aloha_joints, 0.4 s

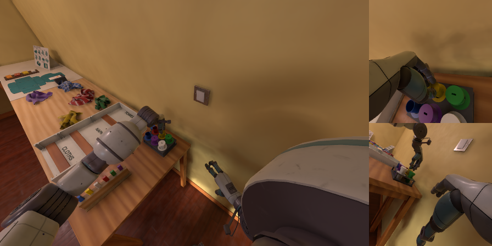R joints -46 -3 14 138 23 -8 -13, 279 -308 73, 57 -10 -82, 80 -14 58, 119, tips 21 -14 152, 30 130 154, 6 130 154. L joints 67 11 -70 88 31 -69 40, 701 -204 121, 0 0 -100, -86 51 0, 12, tips 22 -42 153, 34 -74 155, 9 -74 154. Torso joints 541. Camera 134 -43 742, 61 -37 -70, -52 -85 0
[1.167, 0.191, -1.225, 1.528, 0.536, -1.201, 0.694, 0.10, 0.022, -0.042, 0.153, 0.034, -0.074, 0.155, 0.009, -0.074, 0.154, -0.795, -0.051, 0.249, 2.416, 0.408, -0.146, -0.223, 1.00, 0.021, -0.014, 0.152, 0.030, 0.130, 0.154, 0.006, 0.130, 0.154, 0.541]

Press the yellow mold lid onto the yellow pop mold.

[1.152, 0.189, -1.229, 1.514, 0.524, -1.182, 0.691, 0.00, 0.023, -0.051, 0.150, 0.033, -0.068, 0.153, 0.009, -0.069, 0.152, -0.793, -0.051, 0.250, 2.416, 0.408, -0.148, -0.223, 1.00, 0.021, -0.014, 0.152, 0.030, 0.130, 0.154, 0.006, 0.130, 0.155, 0.540]
